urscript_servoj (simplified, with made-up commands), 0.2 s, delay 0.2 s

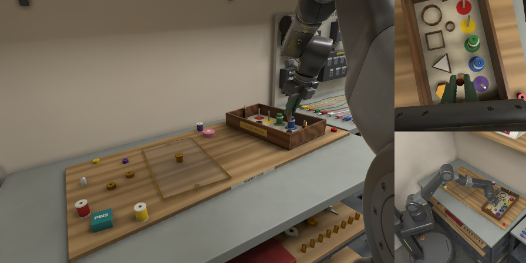R joints 10 59 55 16 49 -44, 757 -137 110, 33 16 -93, 42 -91 -1, 13. Torso joints 522. Base. Camera -32 171 381, 93 4 -38, 1 -100 -9
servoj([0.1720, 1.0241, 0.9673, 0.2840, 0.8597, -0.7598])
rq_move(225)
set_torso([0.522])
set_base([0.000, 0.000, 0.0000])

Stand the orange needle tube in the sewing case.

servoj([0.1790, 1.0775, 0.9687, 0.2986, 0.8057, -0.7871])
rq_move(234)
set_base([0.000, 0.000, -0.0001])
